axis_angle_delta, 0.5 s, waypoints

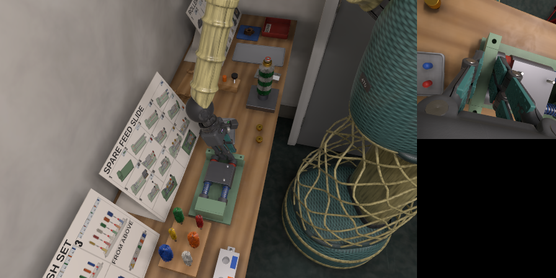R 609 14 75, -34 14 -93, 36 93 1, 20. Base. Camera 694 617 1021, -2 -58 -82, -99 11 -5

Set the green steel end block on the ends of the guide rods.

position: 0.1 0.2 0.0; rotation: 0.96 -0.29 0.00 0.5; gripper: 3.5
base: 0.0 0.0 0.0
